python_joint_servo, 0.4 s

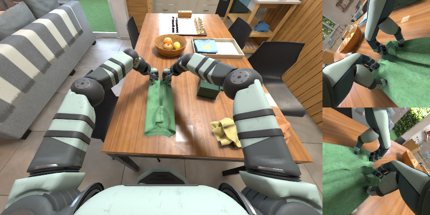R joints 105 7 52 54 30 -18 -52, 675 -33 765, -3 6 -100, 87 50 0, 38, tips 12 13 105, 18 64 105, 3 64 105, -11 64 102. L joints 95 9 80 43 50 -7 -76, 681 43 765, -4 -6 -100, -88 47 1, 38, tips 12 -13 104, 18 -64 105, 3 -64 105, -11 -64 102. Torso joints 549. Base. Head 0 55. Camera 125 0 1271, 57 0 -82, 0 -100 0
right.servo_j([1.836, 0.117, 0.904, 0.942, 0.519, -0.323, -0.915])
right.gripper.move(0.038)
right.move_thumb(0.012, 0.013, 0.105)
right.move_index(0.018, 0.064, 0.105)
right.move_middle(0.003, 0.064, 0.105)
right.move_ring(-0.011, 0.064, 0.102)
left.servo_j([1.659, 0.149, 1.403, 0.756, 0.876, -0.127, -1.332])
left.gripper.move(0.038)
left.move_thumb(0.012, -0.013, 0.104)
left.move_index(0.018, -0.064, 0.105)
left.move_middle(0.003, -0.064, 0.105)
left.move_ring(-0.011, -0.064, 0.102)
torso.move(0.549)
base.move(0.000, 0.000, 0.000)
head.move(0.001, 0.961)

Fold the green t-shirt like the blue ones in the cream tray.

right.servo_j([1.838, 0.137, 0.906, 0.980, 0.515, -0.300, -0.912])
right.gripper.move(0.025)
right.move_thumb(0.013, 0.019, 0.105)
right.move_index(0.018, 0.055, 0.105)
right.move_middle(0.003, 0.057, 0.105)
right.move_ring(-0.011, 0.055, 0.102)
left.servo_j([1.654, 0.175, 1.411, 0.804, 0.878, -0.104, -1.320])
left.gripper.move(0.026)
left.move_thumb(0.013, -0.019, 0.104)
left.move_index(0.018, -0.056, 0.105)
left.move_middle(0.004, -0.057, 0.105)
left.move_ring(-0.011, -0.056, 0.102)
base.move(0.000, 0.000, 0.001)
